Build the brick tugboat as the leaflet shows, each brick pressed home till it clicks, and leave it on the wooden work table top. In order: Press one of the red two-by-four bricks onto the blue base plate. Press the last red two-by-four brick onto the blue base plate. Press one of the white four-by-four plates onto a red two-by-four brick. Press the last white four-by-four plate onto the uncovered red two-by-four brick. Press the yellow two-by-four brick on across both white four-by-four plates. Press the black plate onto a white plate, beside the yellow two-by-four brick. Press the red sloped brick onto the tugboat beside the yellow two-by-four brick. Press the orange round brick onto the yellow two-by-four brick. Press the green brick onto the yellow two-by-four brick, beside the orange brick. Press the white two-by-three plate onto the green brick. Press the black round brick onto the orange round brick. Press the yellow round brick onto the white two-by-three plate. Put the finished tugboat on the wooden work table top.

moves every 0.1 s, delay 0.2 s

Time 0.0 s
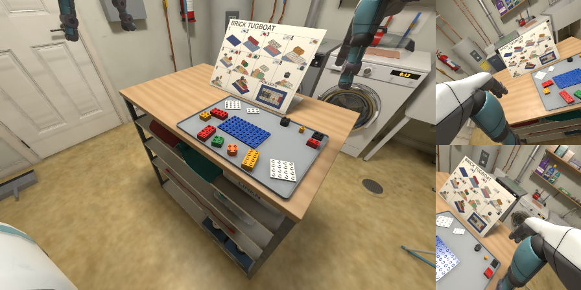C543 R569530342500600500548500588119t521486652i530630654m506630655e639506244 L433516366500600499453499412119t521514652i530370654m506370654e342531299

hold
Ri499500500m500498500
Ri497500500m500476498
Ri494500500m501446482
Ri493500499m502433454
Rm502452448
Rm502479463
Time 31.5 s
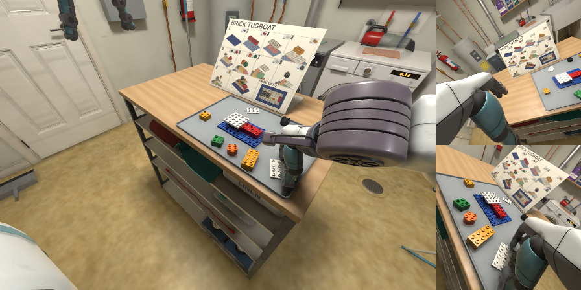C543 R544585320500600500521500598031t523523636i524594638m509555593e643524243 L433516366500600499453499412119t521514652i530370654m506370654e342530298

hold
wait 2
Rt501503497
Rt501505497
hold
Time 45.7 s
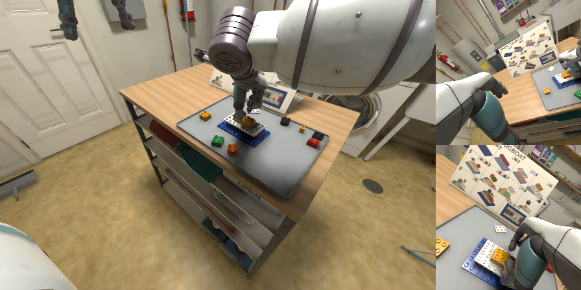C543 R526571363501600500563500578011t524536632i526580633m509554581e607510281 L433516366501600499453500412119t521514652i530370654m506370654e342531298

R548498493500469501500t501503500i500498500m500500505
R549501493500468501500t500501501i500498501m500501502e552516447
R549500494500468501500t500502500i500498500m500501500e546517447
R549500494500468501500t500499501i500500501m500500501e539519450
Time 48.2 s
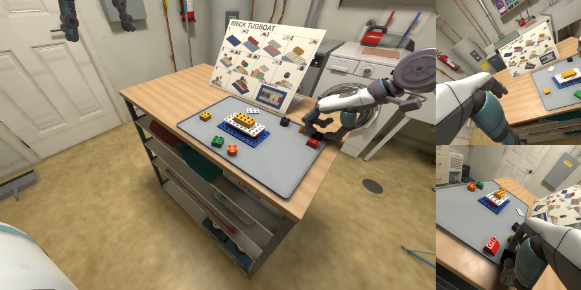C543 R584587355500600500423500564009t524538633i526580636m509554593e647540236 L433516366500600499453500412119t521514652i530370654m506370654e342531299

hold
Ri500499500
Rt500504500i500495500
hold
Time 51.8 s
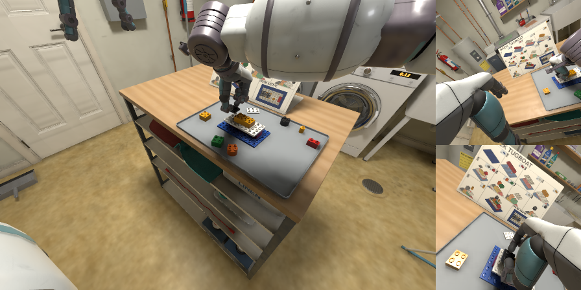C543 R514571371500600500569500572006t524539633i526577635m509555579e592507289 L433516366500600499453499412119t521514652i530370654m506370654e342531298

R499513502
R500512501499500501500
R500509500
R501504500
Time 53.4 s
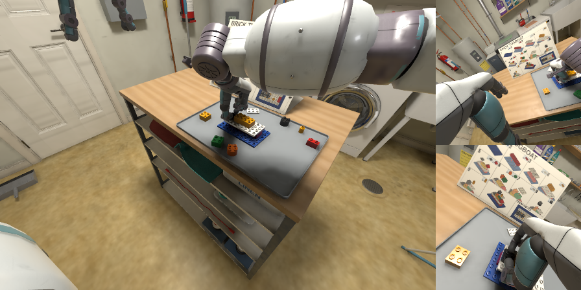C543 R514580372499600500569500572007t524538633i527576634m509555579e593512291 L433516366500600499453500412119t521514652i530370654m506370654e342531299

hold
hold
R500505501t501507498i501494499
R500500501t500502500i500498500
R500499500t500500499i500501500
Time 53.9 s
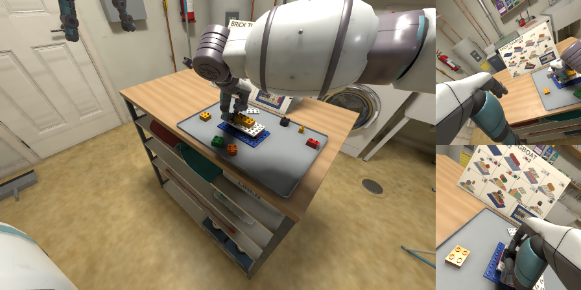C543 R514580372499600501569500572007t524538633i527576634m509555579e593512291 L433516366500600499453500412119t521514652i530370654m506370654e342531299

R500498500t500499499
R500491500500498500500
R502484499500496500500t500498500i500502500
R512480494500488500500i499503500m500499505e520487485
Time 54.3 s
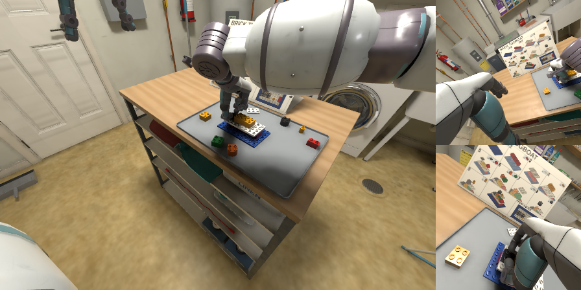C543 R514579372499600500569501573008t524538632i527577634m509555579e593511290 L433516366500600499453499412119t521514652i530370654m506370654e342531298

R525480489500480500500t500500501i500502501m500500507
R538486483500474500500t500500501i500501501m500501509
R546495479500470501500m500500508e562507453
R549500478500469501500m500499506e564513446
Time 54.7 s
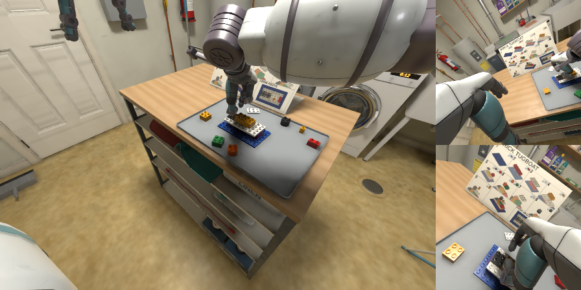C543 R521571369500600500551500586010t524536633i526580635m509555584e608508280 L433516366501600499453500412119t521514652i530370654m506370654e342531298

R549501478500469501500m500499504e559516443
R549501478500468501500e552516442
R549500478500468501500m500500502
R548500478499469501500m500500501
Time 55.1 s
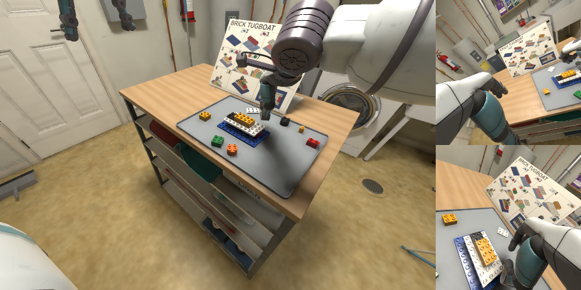C543 R542570359500600500507500600010t524536633i526580635m509554592e632513256 L433516366501600499453500412119t521514652i530370654m506370654e342531299

R548501479499470501500
R546502481500471501500
R544506481500472501500e518520465
R533514486499475500500e511518478
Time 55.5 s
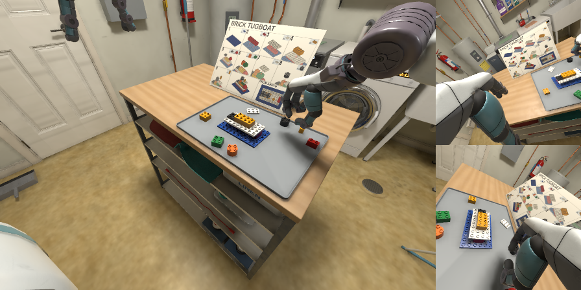C543 R562571350501600500462500593010t524536633i526580635m509554593e646522236 L433516366501600499453500412119t521514652i530370654m506370654e342531299

R520522492499479500500
R509525497499484501500
R503521499499490501500
R500511500499495500500
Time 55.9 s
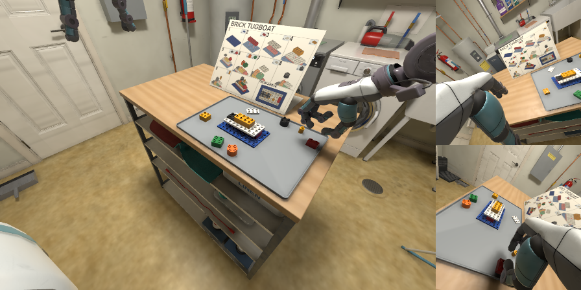C543 R574576346500600501435500576010t524536633i526580635m509554593e649529230 L433516366501600499453500412119t521514652i530370654m506370654e342531299

hold
hold
hold
R501503499
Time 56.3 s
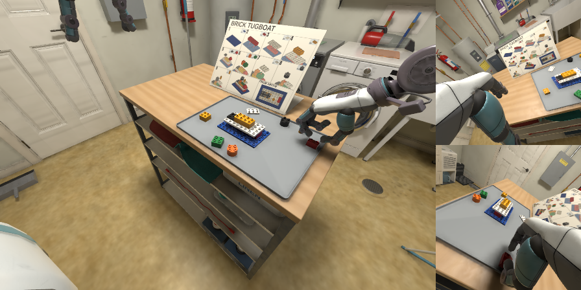C543 R575582345500600500428500569010t524536633i526580635m509554593e649533230 L433516366500600499453500412119t521514652i530370654m506370654e342531299

R502505498500501500500
R502506499
R501505500
R500505500
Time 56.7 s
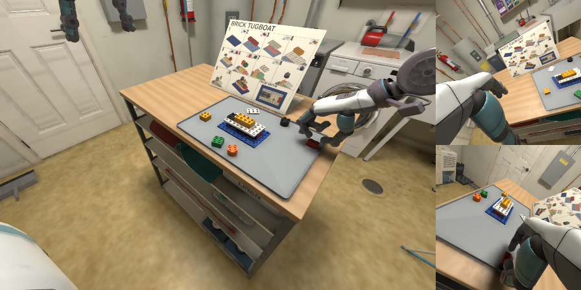C543 R575583345500600500428500570010t524536633i526580635m509554593e649534230 L433516366500600499453499412119t521514652i530370654m506370654e342531299

hold
R500502500
hold
hold
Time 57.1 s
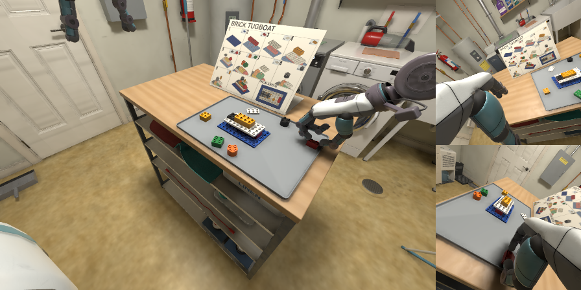C543 R575585345500600500429500570010t524536633i526580635m509554593e650535230 L433516366500600499453499412119t521514652i530370654m506370654e342531299

Rt500502500
Rt500505500
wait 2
Rt500498500
Rt500501499i500496499m500500499
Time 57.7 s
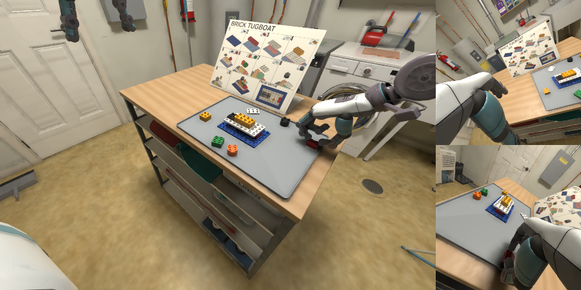C543 R575585345500600500429500570007t524540633i526580635m509554593e649535230 L433516366500600499453500412119t521514652i530370654m506370654e342531299

Rt501503498i501495498m500499496
Rt500502499i500497499
R500499500t500503499i500496499m500500496
R500493500500501500500t500504498m500500496
R500486500500503500500t501505498i501495498e501488497
R498477500500512500500t501506498i501494498m500500497
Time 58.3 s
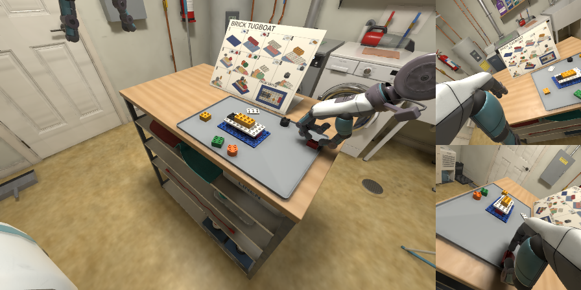C543 R575584345500600500429500570006t524539633i526579635m509554588e649534230 L433516366500600499453499412119t521514652i530370654m506370654e342531299

R494471501500522500500t501506497m500501497
R487470503500527500500t500507497i501493497m500501497
R480474505500529500500
R472482507500529499500t501508496i502492496m500501497e489473519
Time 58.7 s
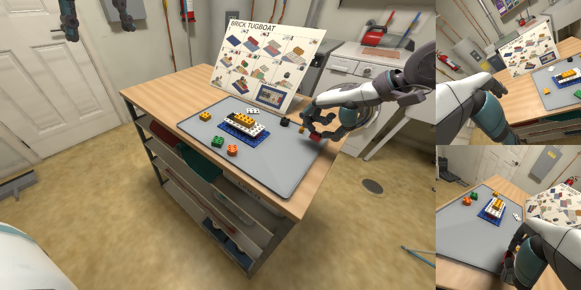C543 R574575345500600500442500582006t524539633i526578636m509554585e650527228 L433516366500600499453499412119t521514652i530370654m506370654e342531299

R467490508501529499500e484473527
R465496509501529499500e479477535
R465499509500530500500t501509496m500500498e475480540
R465500509500530500500e470481544
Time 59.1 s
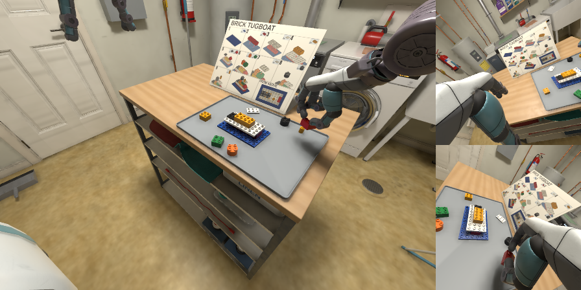C543 R561566348500600500487500599007t524539633i527578635m509556581e643513239 L433516366500600499453499412119t521514652i530370654m506370654e342530298

R465501509500529499500e467482545
R464501509500529499500e461484548
R464501509500529499500e458485547
R467502508500527499500e456487544
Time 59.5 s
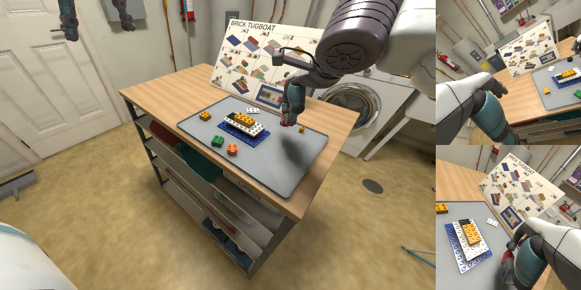C543 R546566352499600500531500595007t524539633i527578635m509555579e629506258 L433516366500600499453499412119t521514652i530370654m506370654e342530298

R471502508500524499500e459491538
R478505505499518499500e467496529
R485507503499511499500
R493504502500505499500
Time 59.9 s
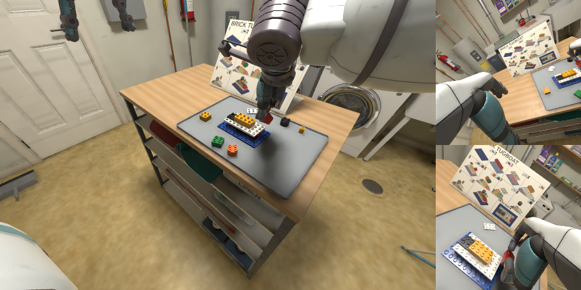C543 R533567355499600500564500577007t524539633i527578635m509555579e612503274 L433516366500600499453499412119t521514652i530370654m506370654e342531299

hold
hold
hold
R499505500500501500500
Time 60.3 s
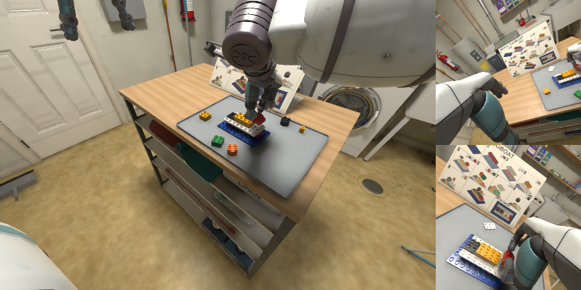C543 R530568356500600500570500572007t524539633i527578635m509555579e609502276 L433516366500600499453499412119t521514652i530370654m506370654e342531299

R498510500500502501500
R499513500
R500511500500501500500
R500508501501501500500
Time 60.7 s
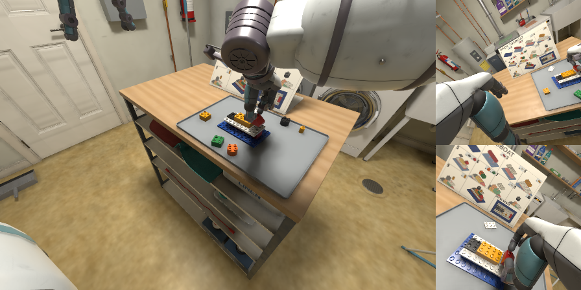C543 R530571356500600500571500571007t524539633i527578635m509555579e609505277 L433516366500600499453500412119t521514652i530370654m506370654e342531299

R499505501
R500503501
R501502501
R501502501
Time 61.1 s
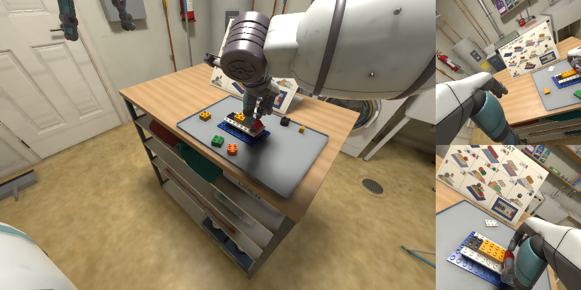C543 R530574356500600501571500570007t524539633i527578635m509555579e609506278 L433516366500600499453500412119t521514652i530370654m506370654e342531299

R501502501
R501503500
R500503500
R500506500500500501500e501499499
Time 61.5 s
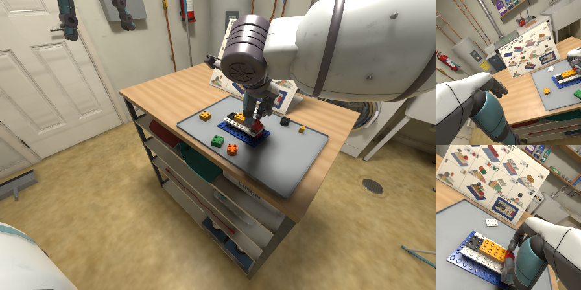C543 R530575356500600501571500570007t524539633i527578635m509555579e609507278 L433516366500600499453500412119t521514652i530370654m506370654e342531299

R501509500e502501499
R501511500501500501500
R501513500501500501500
R501515500500500501500
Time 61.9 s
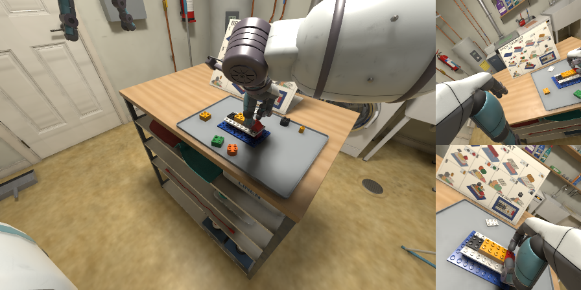C543 R530577357499600502571500570007t524539633i527578635m509555579e610508278 L433516366500600499453500412119t521514652i530370654m506370654e342531299

R500518500
hold
hold
hold
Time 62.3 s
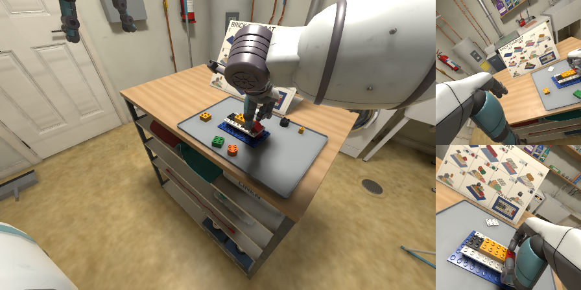C543 R530578357497600504572499570008t524539631i527579633m509555579e611509278 L433516366501600499453500412119t521514652i530370654m506370654e342532300

R500508500t500505500i500495500
R500500500t500500501i500499500
R500499500t500499500i500501500
R500498500t500499499
R498492498500499500500t500498500i500502500
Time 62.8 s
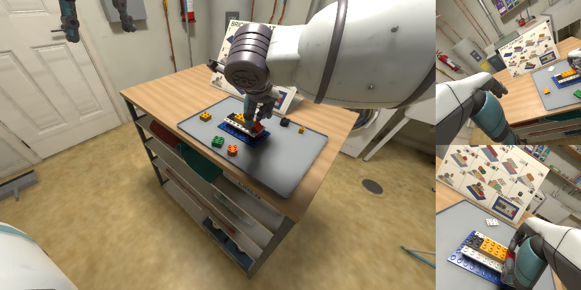C543 R530577356497600503571500570008t524539632i527579634m509555579e611508277 L433517366500600499453499412119t521514652i530370654m506370654e342531299

R496486495500496500500t500497500i500502500m500500501e501491496
R490488489500490500500t500496501i499503501m500499507e502489494
R484494484500485499500t500500502i499500502m500499514
R482498480499482499500t500500501i499501501
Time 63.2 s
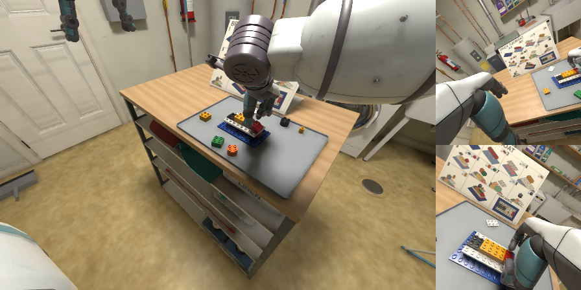C543 R529573355498600502568500573011t524536632i527581634m509555580e611505276 L433516366500600499453499412119t521514652i530370654m506370654e342531299

R481500480499481500500t501503500i500498500m500500505
R481500480499482500500t500502500i500498500m500500502
R481500480499482500500t500502499m499500500e506498494
R481501480500481500500t500504498i500496498m500500497
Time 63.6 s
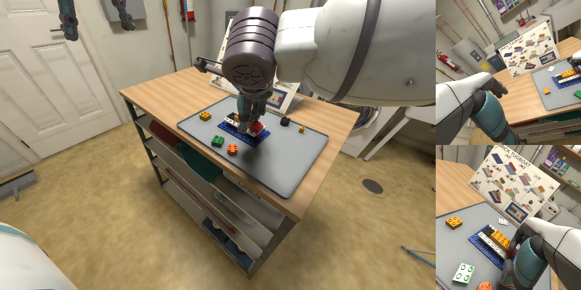C543 R521572347499600501546500589010t524537633i526581635m509554592e614505274 L433516366500600499453500412119t521514652i530370654m506370654e342531299

R482503481500482500500t500498500i500500501m500500501
R486511486499482500500t500501500i500498500m501500500
R492519492499482500500t500498501i500501501m500500502
R497522496499486500500e509514496
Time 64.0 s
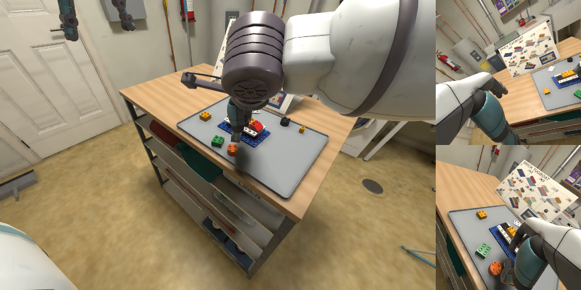C543 R514572339499600501524499597006t524539632i526578634m509554591e616505272 L433516366501600499453500412119t521514652i530370654m506370654e342531299

R500518499500491500500
R500510500
R500504500500498501500
hold
